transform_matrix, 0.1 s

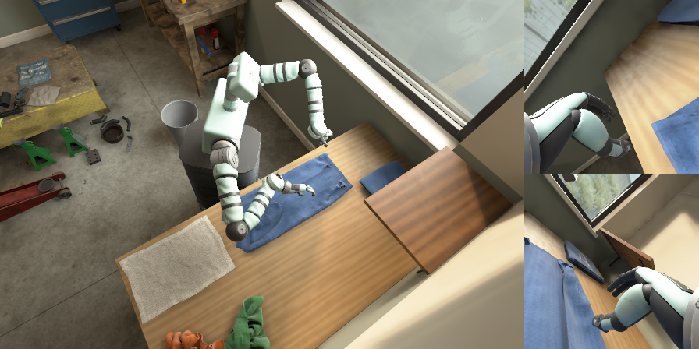R 473 -240 97, 58 1 -82, 82 1 58, 44, tips 13 11 104, 18 67 105, 3 68 105. L 545 104 81, -1 0 -100, -65 -76 0, 44, tips 13 -11 105, 18 -68 105, 4 -68 105. Base. Camera 308 -851 1342, -5 48 -88, 99 15 3
right matrix: -0.017 0.816 0.578 0.473 1.000 0.013 0.011 -0.240 0.001 0.578 -0.816 0.097; gripper: 0.044; thumb: 0.013 0.011 0.104; index: 0.018 0.067 0.105; middle: 0.003 0.068 0.105
left matrix: 0.762 -0.648 -0.007 0.545 -0.648 -0.762 0.004 0.104 -0.008 0.001 -1.000 0.081; gripper: 0.044; thumb: 0.013 -0.011 0.105; index: 0.018 -0.068 0.105; middle: 0.004 -0.068 0.105
base: 0.000 0.000 0.000

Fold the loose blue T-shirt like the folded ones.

right matrix: -0.018 0.815 0.580 0.471 1.000 0.016 0.008 -0.236 -0.003 0.580 -0.815 0.099
left matrix: 0.762 -0.648 -0.006 0.544 -0.648 -0.762 0.000 0.108 -0.005 0.004 -1.000 0.082; thumb: 0.013 -0.011 0.104; middle: 0.003 -0.068 0.105
base: 0.002 -0.006 0.020
